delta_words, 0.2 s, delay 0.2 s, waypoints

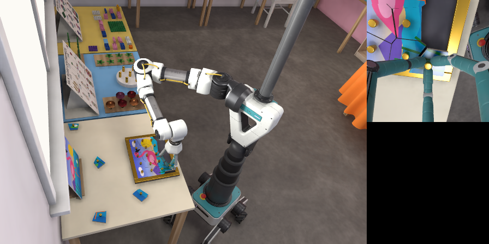R 128 1275 891, 0 100 1, 100 0 -7, 8, tips 0 -10 199, 9 5 199, -8 5 199. Base. Camera 1328, 11 72 69, 99 -16 0

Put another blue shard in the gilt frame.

R down 9 tipaway 0 close 8t500508497i490494496m511493495 B500500500
